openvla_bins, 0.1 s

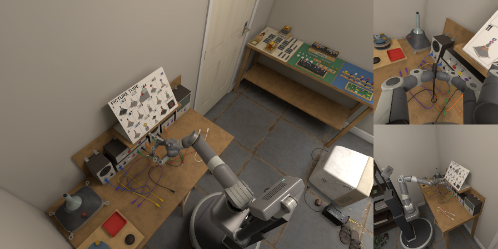R -203 181 1304, -91 35 24, -21 -87 44, 4, tips 0 -16 158, 30 125 157, 0 11 161, -30 126 155. Camera 1460, 7 -59 -81

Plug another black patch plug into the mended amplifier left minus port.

125 119 121 126 134 146 0 128 128 128 128 128 128 128 128 128 128 128 128
